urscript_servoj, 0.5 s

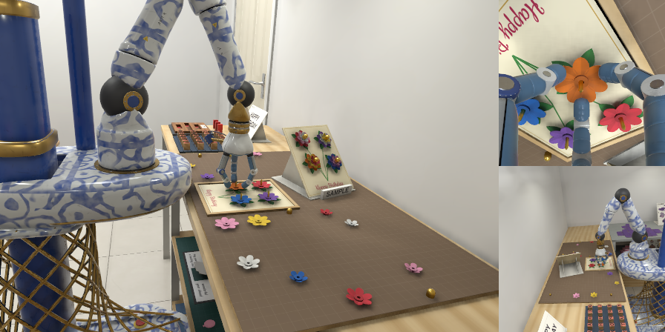R joints -24 21 -26 140 23 23 -45, 354 0 40, 0 0 -100, 92 40 0, 38, tips 0 -26 147, 24 14 147, -24 13 147. Torso joints 511. Base. Camera 108 -894 402, 29 90 -32, 96 -28 7
servoj([-0.4229, 0.3586, -0.4552, 2.4421, 0.3948, 0.4050, -0.7812])
rq_move(187)
set_thumb([0.000, -0.026, 0.147])
set_index([0.024, 0.014, 0.147])
set_middle([-0.024, 0.013, 0.147])
set_torso([0.511])
set_base([0.000, 0.000, 0.0000])

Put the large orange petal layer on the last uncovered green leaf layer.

servoj([-0.4198, 0.3588, -0.4529, 2.4426, 0.3967, 0.4032, -0.7848])
rq_move(148)
set_thumb([0.000, -0.037, 0.146])
set_index([0.032, 0.019, 0.147])
set_middle([-0.033, 0.018, 0.146])
